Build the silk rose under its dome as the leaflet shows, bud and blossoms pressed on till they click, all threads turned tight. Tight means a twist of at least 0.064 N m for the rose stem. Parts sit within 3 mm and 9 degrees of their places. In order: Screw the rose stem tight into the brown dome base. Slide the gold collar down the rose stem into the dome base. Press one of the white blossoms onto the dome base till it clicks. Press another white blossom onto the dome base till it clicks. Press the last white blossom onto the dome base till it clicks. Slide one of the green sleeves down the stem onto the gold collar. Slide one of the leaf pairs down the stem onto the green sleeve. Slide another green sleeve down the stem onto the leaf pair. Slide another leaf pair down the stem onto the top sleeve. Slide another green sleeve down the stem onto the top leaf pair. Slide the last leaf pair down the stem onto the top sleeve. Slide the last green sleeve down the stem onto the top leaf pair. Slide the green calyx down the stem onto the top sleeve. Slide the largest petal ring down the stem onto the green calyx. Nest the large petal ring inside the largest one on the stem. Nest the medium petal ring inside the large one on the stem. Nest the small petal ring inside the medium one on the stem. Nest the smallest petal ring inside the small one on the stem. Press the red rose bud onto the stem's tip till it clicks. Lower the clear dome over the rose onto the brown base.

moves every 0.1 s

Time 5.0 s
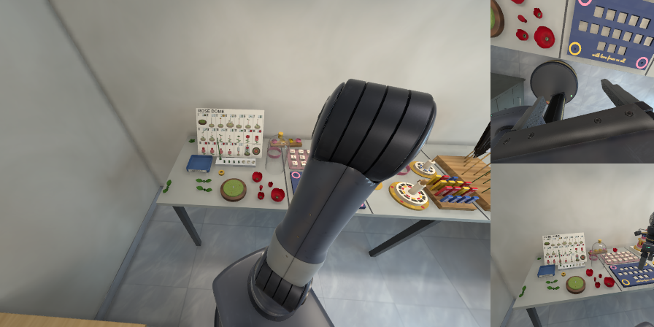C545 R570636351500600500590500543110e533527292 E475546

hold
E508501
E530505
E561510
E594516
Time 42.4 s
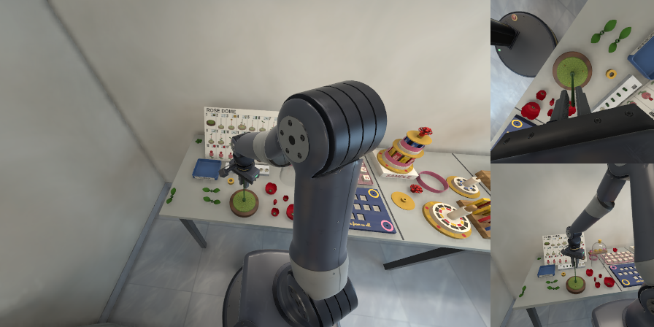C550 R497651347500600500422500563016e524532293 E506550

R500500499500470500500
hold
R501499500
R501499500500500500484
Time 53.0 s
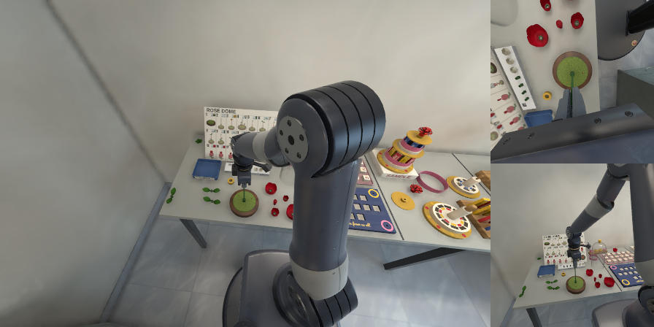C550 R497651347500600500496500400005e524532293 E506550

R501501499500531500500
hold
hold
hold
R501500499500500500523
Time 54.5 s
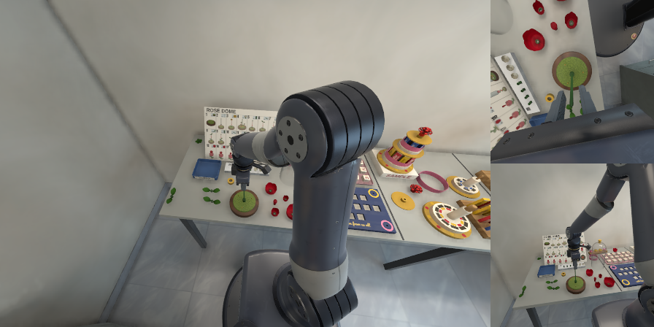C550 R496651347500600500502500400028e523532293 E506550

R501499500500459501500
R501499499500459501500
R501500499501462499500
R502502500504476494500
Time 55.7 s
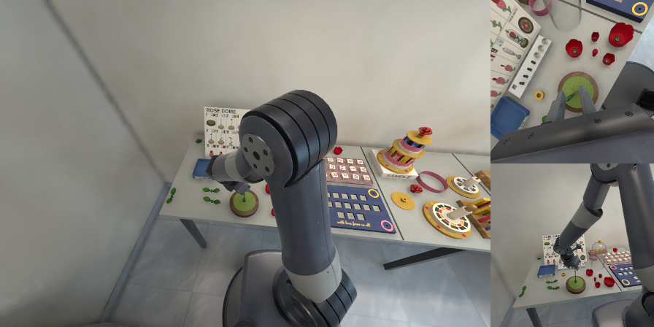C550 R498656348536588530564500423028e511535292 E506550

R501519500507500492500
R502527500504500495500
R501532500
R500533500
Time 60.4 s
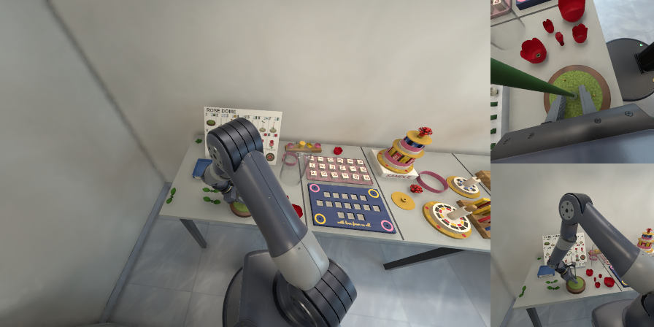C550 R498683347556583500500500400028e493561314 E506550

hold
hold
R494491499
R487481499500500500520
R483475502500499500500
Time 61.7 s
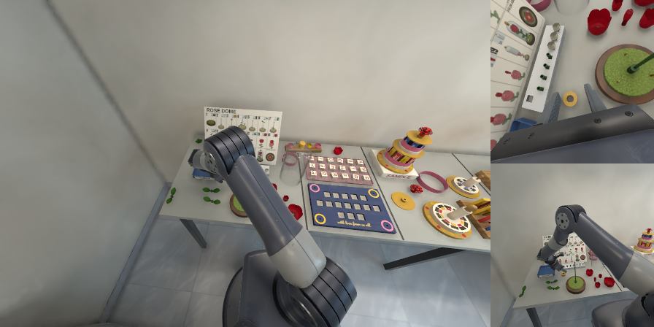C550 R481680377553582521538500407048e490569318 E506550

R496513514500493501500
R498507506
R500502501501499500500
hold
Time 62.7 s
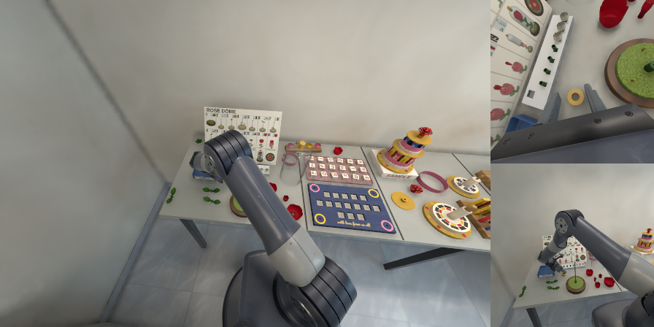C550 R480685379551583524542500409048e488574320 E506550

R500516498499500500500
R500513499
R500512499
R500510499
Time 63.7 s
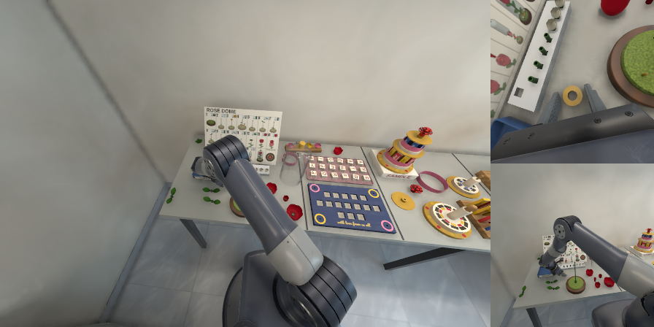C550 R480692379551583523542500409048e487579322 E506550

hold
R501499499500500500497
hold
R501499499501500500497
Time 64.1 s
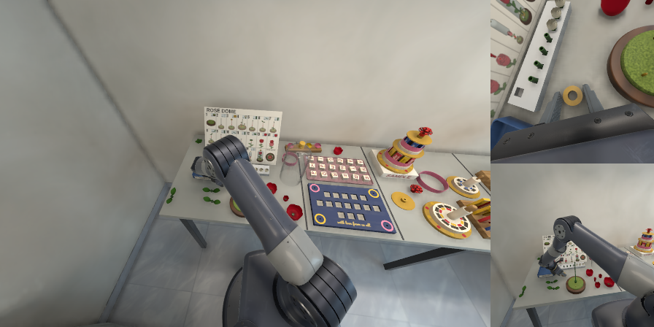C550 R479692379551583523542499409042e487580322 E506550

hold
R500499499500500500497
hold
R501500499500500501497
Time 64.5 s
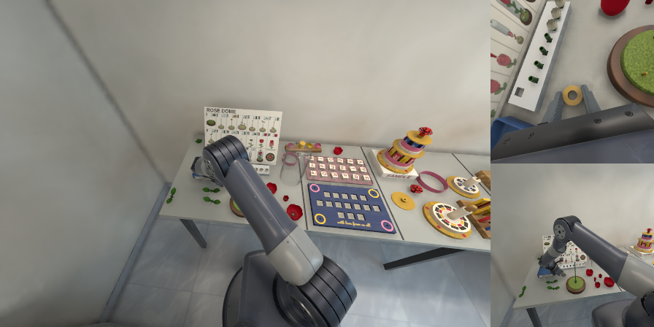C550 R479692379552582523542500409036e486580322 E506550

hold
R501500500500500500500
hold
hold
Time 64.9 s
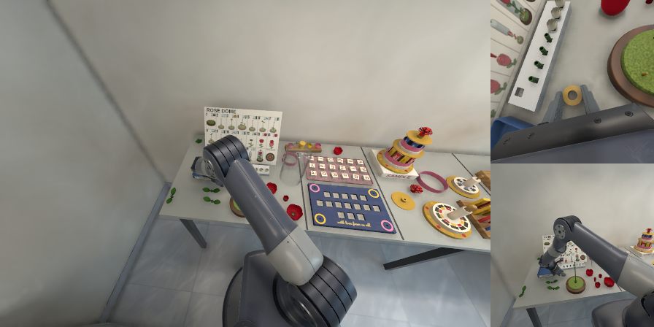C550 R479692379551583523542500409035e487580322 E506550

hold
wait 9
R501489499
R501478499
R501467497500502500500
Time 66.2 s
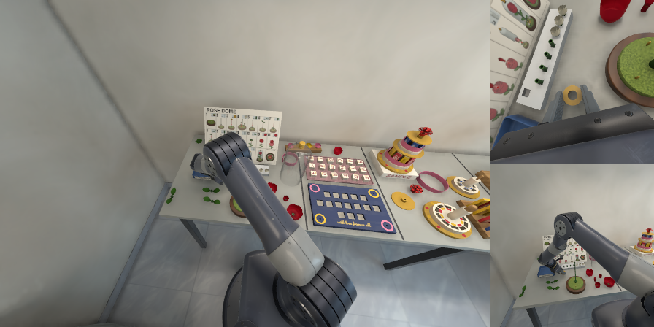C550 R479686379551583523541500409035e488576321 E506550

R501462495500505500500
R500455493500509500500
R500451491500512500500
R499449491500513500500
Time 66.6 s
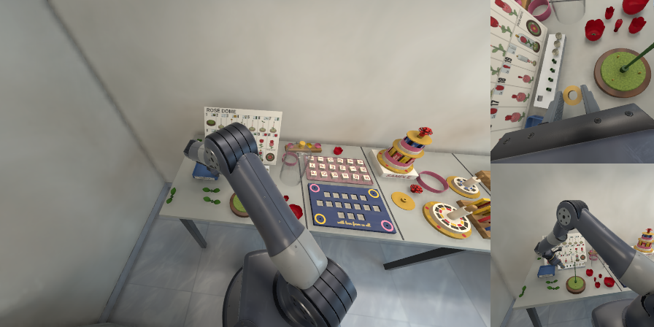C550 R479666376554583516528500404035e491566316 E506550

R499449490500513500500
R500451490500512499500
R500450490500512499500
R500452491500512500500
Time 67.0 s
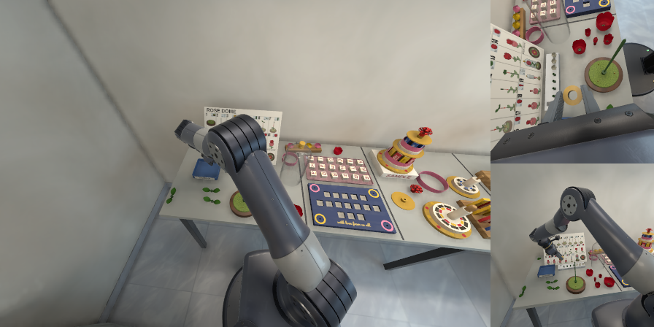C550 R478644372556582506510500400035e495557312 E506550

R500451491500512500500
R500458492499511500500
R500465493499509500500
R500474495500507499500
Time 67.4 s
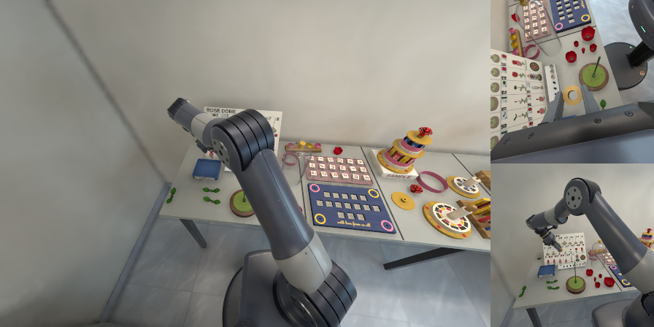C550 R478627369556583497494500400035e498553309 E506550

R500482496500504499500
R501491497500502500500
R501496498
hold
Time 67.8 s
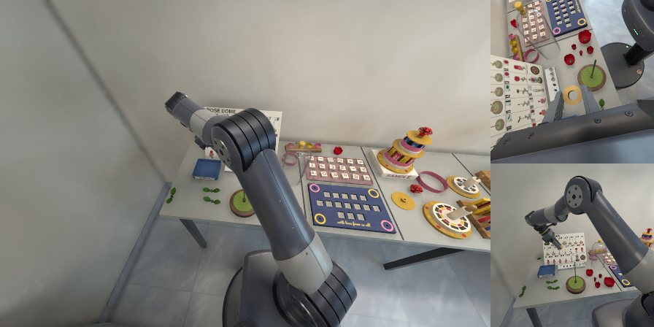C550 R478623368556582495491500400035e498552309 E506550

R501500500
hold
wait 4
R507502492
R513506485
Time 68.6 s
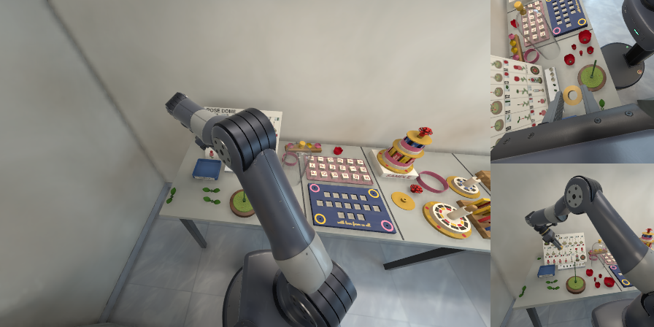C550 R479624367556582495492500400035e499551308 E506550

R520508478
R525511473
R527512470
R526513470
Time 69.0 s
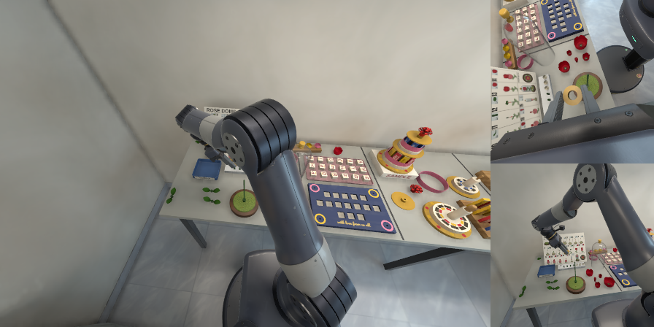C550 R489629357556582495492500400035e505543301 E506550

R522511474
R518508479
R514506484
R510504489
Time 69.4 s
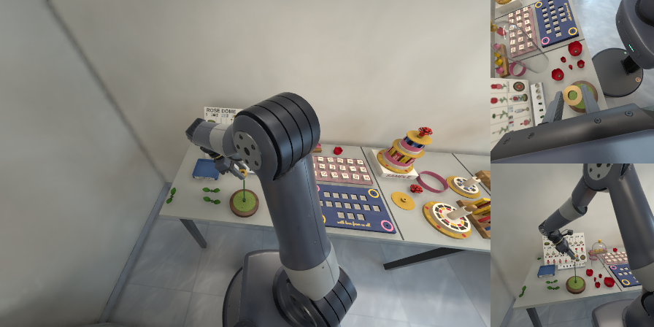C550 R497633348556582495492500400035e510538296 E506550

R506502495
R503500498
hold
hold
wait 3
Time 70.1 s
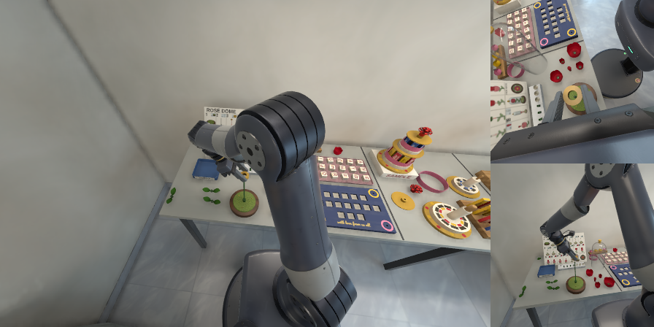C550 R498634347556582495492500400035e510537295 E506550

R500508500
R500516501
R500519501
R501519500
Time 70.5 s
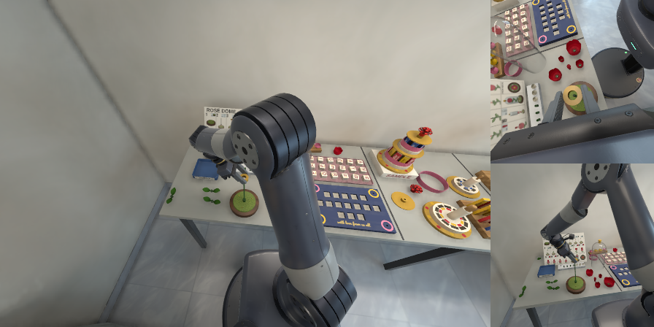C550 R498639347556582495491500400035e508539298 E506550

R501525499
R501531499
R501534499
R502535499
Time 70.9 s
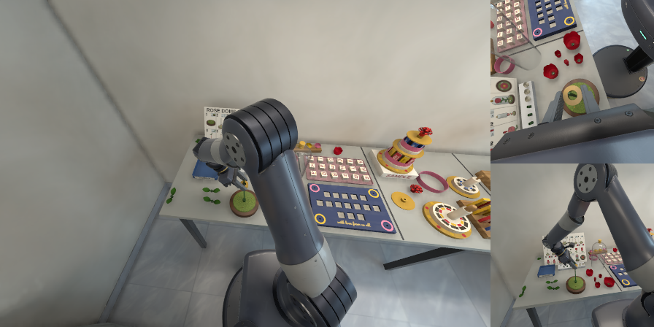C550 R498652347557582495491500400035e504544303 E506550

R502535500
R501535500
R501533499
R501530499
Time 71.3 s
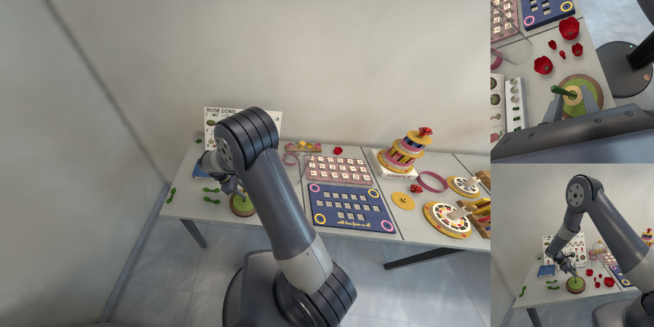C550 R498668347557582495491500400035e499552309 E506550

R501524499
R501515500501500500500
R501507500
hold
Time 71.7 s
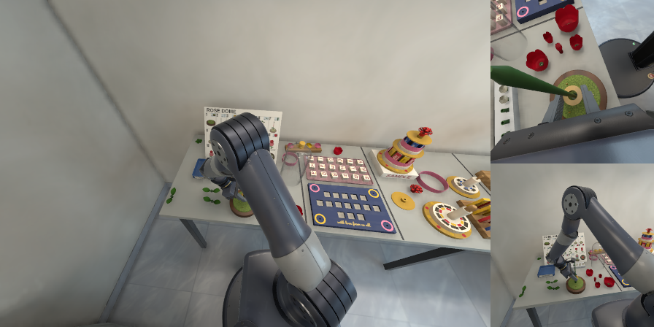C550 R498676347557582495491500400035e496557313 E506550

hold
hold
hold
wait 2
R501504498
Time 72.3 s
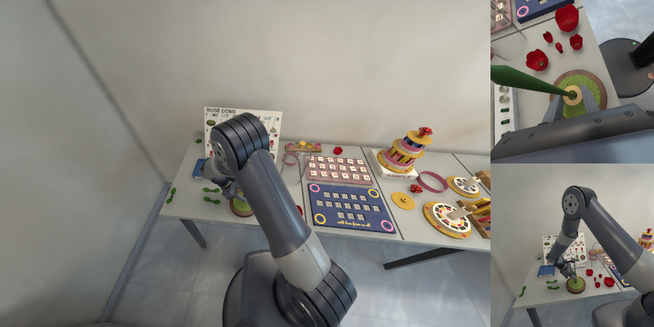C550 R498676347557582496491500400035e496557313 E506550

R501509498500500501500
R501509498
R501507499
R501506499
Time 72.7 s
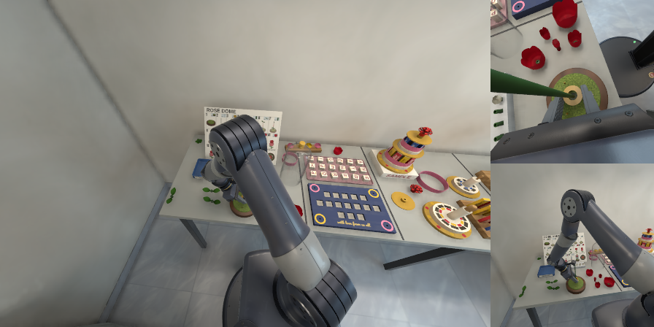C550 R499680346556583495491500400035e495559314 E506550

R501505499
R501503499
hold
hold
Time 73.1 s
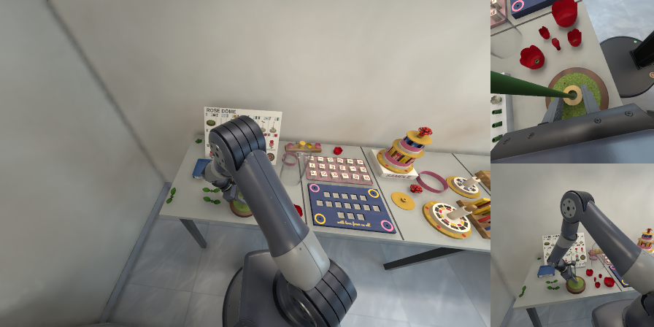C550 R499680346556583496491501400035e495560314 E506550

hold
hold
R500499499
R500497499
R500497500
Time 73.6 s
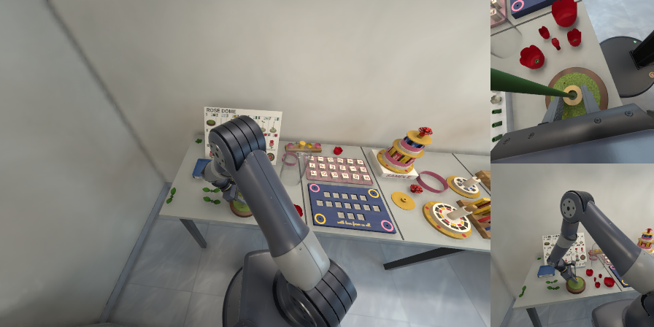C550 R498680346556583495491500400035e495559314 E506550

R500499500
R500502500
R500503500
R500504500
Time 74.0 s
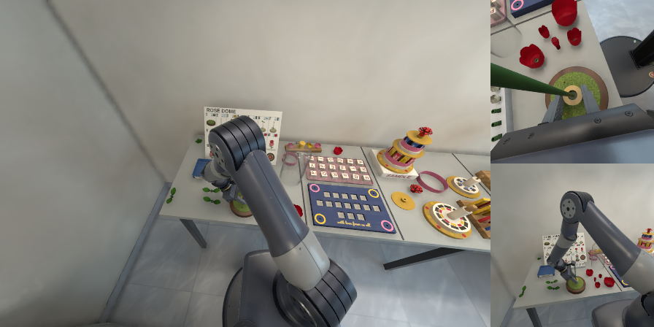C550 R498681346556583495491500400035e495560314 E506550

R500504500
hold
hold
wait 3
R501502500
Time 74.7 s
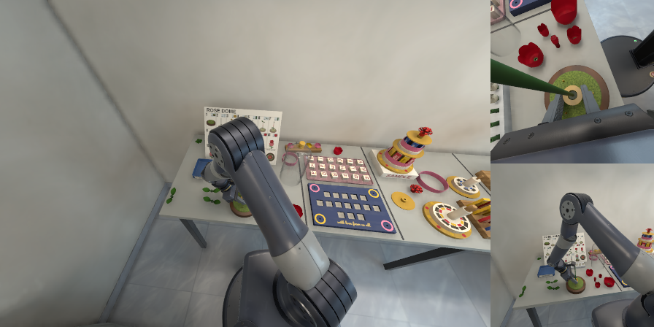C550 R498682347556583495491500400035e494561315 E506550

R501505500
R501505499
R501504499
hold
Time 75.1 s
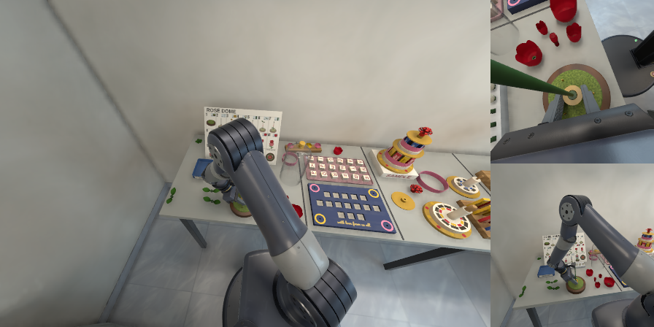C550 R498684347556583495491500400035e493562316 E506550

hold
hold
hold
R501500499500500500512
hold
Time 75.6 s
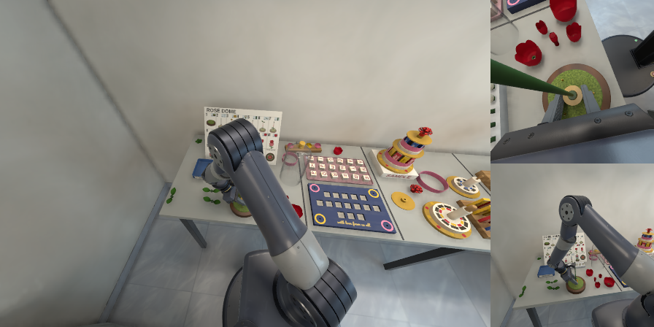C550 R498684347556583495491500400040e493562316 E506550

hold
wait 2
R500499500
hold
hold
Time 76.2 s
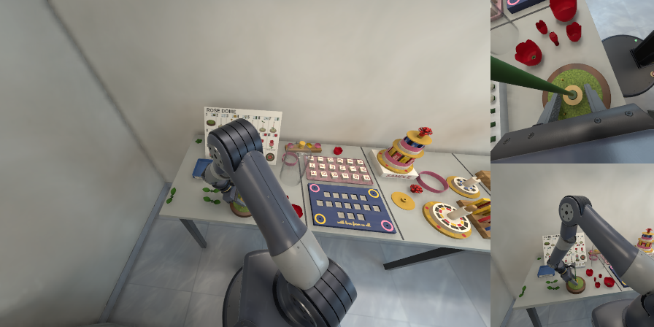C550 R498684347556583495491500400047e493563316 E506550

R501500499
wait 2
R495490500
R488480501500500500484
R483474504500500501500
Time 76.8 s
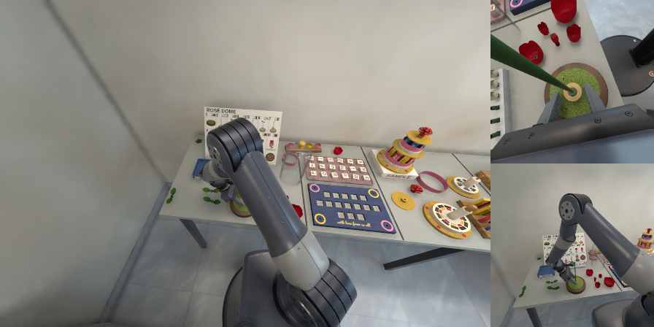C550 R495680347556583495491500400047e493561314 E506550

R484474510500499502500
R489483527500497504500
R496494544500494506500
R504500551500493507500
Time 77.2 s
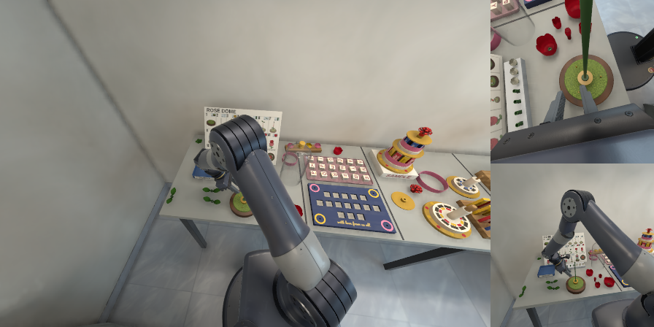C550 R490673358551586498496499400031e496560315 E506550

R511500551501494507500
R518501547501494508500
R525502544500493508500
R531503538500493508500
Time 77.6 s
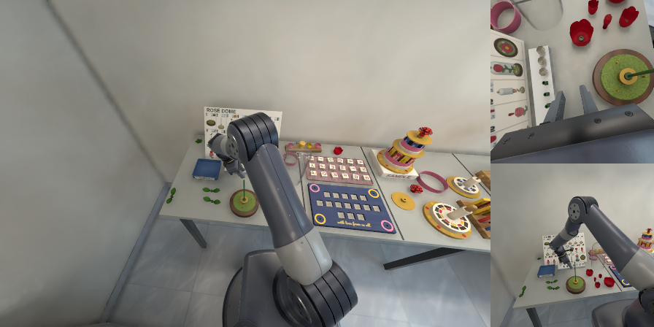C550 R496674380541591502506499400031e504563324 E506550

R535505534500493508500
R534506526500494506500
R530506520500495505500
R523504514500496504500
